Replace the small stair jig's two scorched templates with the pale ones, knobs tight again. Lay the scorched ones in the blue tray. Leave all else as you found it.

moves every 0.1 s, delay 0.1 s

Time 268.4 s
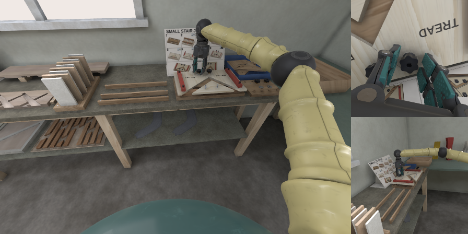C545 R539604461500600501408500539044e596554355 E498545

R500498500500485500500
R500498500500511500500
R500498500500536500500
R500498500501549500500
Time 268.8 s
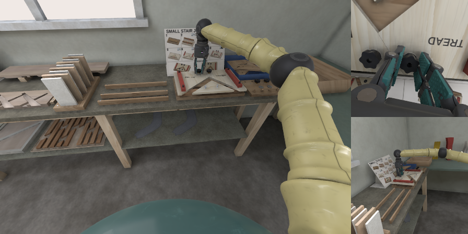C545 R539603460500600500401500515029e596555355 E498545

R500498500501552500500
R500498500501551500500
R499498500501551500500e497482498
R499498500501552500500e495473496
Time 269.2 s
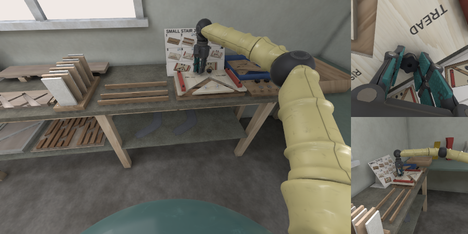C545 R539604460500600500438500578029e596553355 E498545

R500497500501552499500
R500497500501551499500
R500497500501551500500
R500497500501552499500
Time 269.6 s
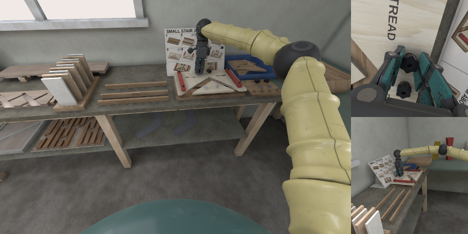C545 R539604460500600499511501599029e594546354 E498545

R500497500501552499500
R500497500501551499500
R500497500501551499500
R500497500501552499500
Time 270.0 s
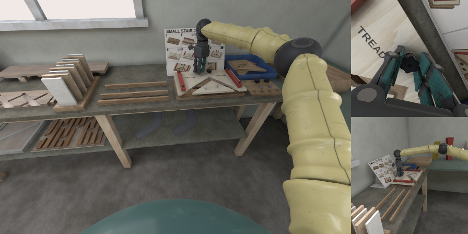C545 R539604460499600499577501563029e593544353 E498545

R500497500501552499500
R500497500501551499500
R500497500501551499500
R499497500501552499500
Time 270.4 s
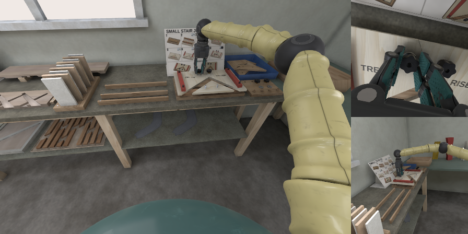C545 R539604460499600499600501491029e593541353 E498545

R499497500501552499500
R499497500501551499500
R499497500501551499500
R499497500500551499500
